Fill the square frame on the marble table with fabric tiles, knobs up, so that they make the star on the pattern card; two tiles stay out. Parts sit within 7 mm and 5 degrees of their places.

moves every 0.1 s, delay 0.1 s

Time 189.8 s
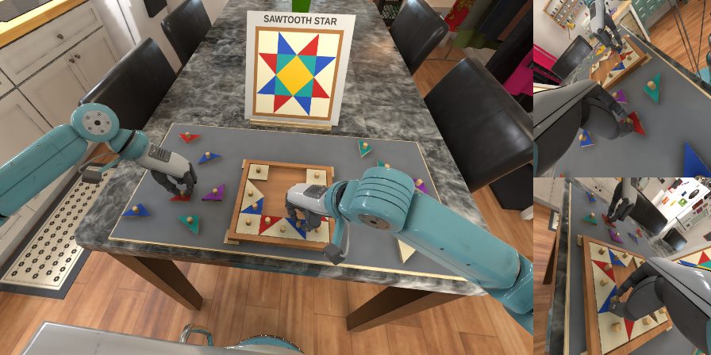C551 R518612310499600502433498575009t516530624i517562625m507545563e598585262 L449614331500600500400500495001t515465625i516441625m506456574e387573274

Rm500499507 Lt501487496i502512496
R500499500t499500500i499501500m500499504 L501498500i502512496m500500497
R500494500m499499507 L500490500t501490497i501510497m500500497
R501488500m499500505 L501481500500499501500t501494498i501506498m500500497
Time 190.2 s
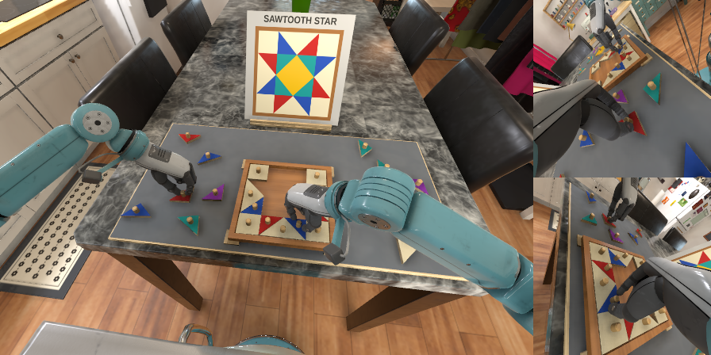C551 R518611310499600502433498575010t516529624i515564625m507544569e598585262 L449612331500600500400500495000t515464624i516442625m506456570e387572274

R505486499m500500505 L505478501500496501500t501495499i501504499m500500497
R512487498500499500500m500500502 L510481501500491500500m500500497
R521491497500497500500m500500501 L518488502501484499500m500500497
R530495495500495500500m500500501 L524494503501477500500
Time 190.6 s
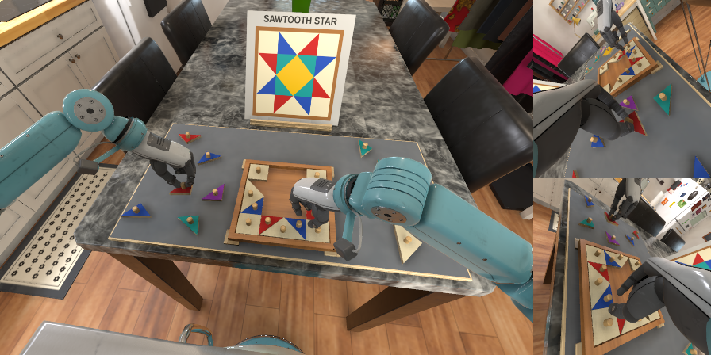C551 R522606309499600502432498573010t515529624i515564625m506543574e602582262 L453605331500600500402500482000t515464625i516441625m506456566e387571275

R539498494499494500500 L531498504500471500500
R544498494499494499500 L536498505501468500500t501493498i501507498m500499499
R545498493499494499500 L538498505501466499500t501492497i501508497m500499498
R545499493499494500500 L538498504501465499500t501491497i501509497
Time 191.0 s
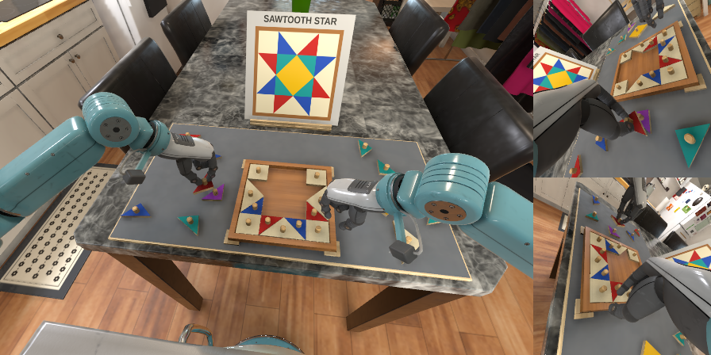C551 R540605307500600501426499567010t515529624i515564625m506543574e616574251 L467604333499600501419500442000t515464624i516442625m506455565e393576278

R545500493500494500500 L537500504501465499500t501490496i501510496m500500498
R545501493500493500500 L538500505501465499500t501488496i502511496
R545502493499493500500 L538501505501465499500i502512496
R544503494499494499500 L536502505501466500500i502511496
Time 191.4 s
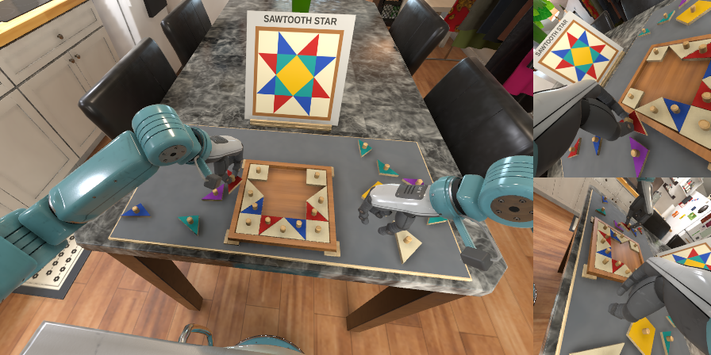C551 R559605304499600501420499560010t515529624i515564625m506543574e628562238 L483604335501600501457501410000t515464624i516442625m506455563e412585284

R539503495500495499500 L532503504501470500500
R532503495500495500500 L527503503501475500500
R523507496 L520503502501481500500
R515509498499498500500 L513502502501488500500
